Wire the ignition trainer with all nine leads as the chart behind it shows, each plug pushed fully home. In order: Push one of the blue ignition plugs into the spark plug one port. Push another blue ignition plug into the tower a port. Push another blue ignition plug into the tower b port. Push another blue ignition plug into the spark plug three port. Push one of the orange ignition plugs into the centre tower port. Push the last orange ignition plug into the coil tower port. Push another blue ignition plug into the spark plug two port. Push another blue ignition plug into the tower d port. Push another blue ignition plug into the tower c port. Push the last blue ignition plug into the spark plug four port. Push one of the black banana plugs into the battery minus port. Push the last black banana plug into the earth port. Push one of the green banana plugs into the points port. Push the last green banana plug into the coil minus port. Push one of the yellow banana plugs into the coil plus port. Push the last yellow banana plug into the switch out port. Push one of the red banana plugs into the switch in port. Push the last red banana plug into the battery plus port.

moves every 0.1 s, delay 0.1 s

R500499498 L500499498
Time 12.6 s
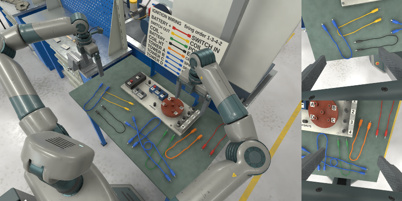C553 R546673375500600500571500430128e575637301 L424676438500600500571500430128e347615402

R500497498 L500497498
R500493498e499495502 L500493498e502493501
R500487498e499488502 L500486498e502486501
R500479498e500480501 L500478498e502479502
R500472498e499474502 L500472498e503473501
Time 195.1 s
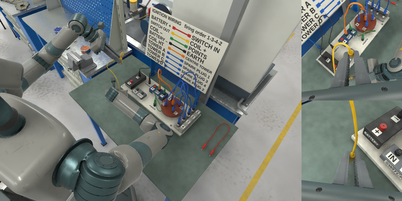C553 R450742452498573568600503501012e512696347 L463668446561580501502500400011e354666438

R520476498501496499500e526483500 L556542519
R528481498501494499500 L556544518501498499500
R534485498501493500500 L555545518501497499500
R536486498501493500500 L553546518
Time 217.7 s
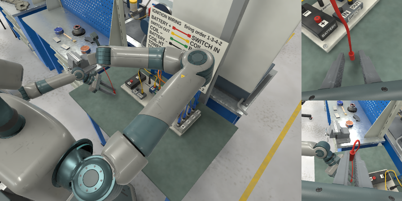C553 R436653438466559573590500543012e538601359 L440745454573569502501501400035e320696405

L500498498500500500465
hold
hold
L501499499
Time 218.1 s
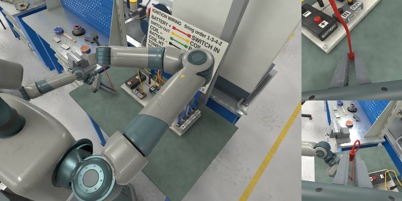C553 R436653438466559573590499543012e538601359 L440745454573569502501501400012e320696405

hold
hold
R506504501499503500500
R512511504498506500500
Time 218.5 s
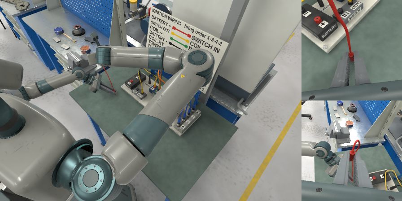C553 R437653438466559573591500542012e538601359 L441745454573569502501501400011e320696405

R522523509496511499500
R532533514495515499500 L500498499
R539541518494519499500e498523507 L500494499
R543545519494521499500e496525508 L500489499
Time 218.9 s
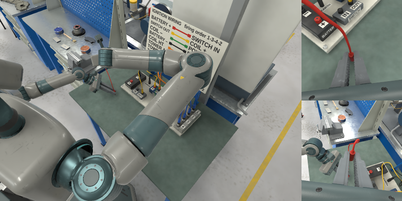C553 R445662442477563574596501529012e538607360 L441745454573569502501501400011e320696406

R543547519495523498500e494527510 L502480500
R542548518496524498500e491531512 L505474502500501500500
R540549518498524498500e488532513 L512471507500504500500
R538549517499524498500 L519472512500506500500
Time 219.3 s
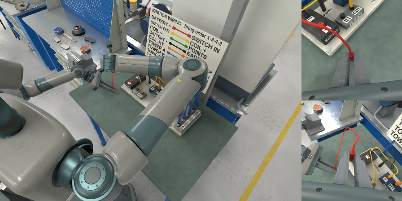C553 R458678449497568574600500504012e536615364 L442738455573569501500501400011e321694408

R536549516500524498500 L525475516499507500500
R534548515501524498500 L528477519499508500500
R531549513503524498500e479541514 L530478520499508500500
R528549512504524498500e477543513 L530479521500508500500
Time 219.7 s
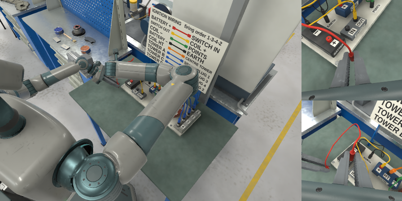C553 R468692454515568572598499481012e532624367 L449732460573569495493500400011e328693414

R524548510506524498500e475544512 L531479521500508499500
R521549508507523498500e472546511 L531480521500508499500
R517550507508521498500e469547510 L531482521500508499500
R513551505507518498500 L531486521500508499500
